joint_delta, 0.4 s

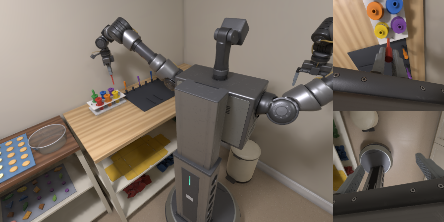R joints -31 140 54 119 -75 40 160, 427 -310 271, 0 0 -100, 0 -100 0, 110. L joints 22 138 -76 76 -57 53 12, 18 798 249, 0 0 -100, 63 78 0, 15. Torso joints 686. Base. Camera -635 -289 754, 60 54 -59, 63 -77 -7

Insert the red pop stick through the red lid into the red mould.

R500500500500500500500500 L563509335437534535382494 B500500500
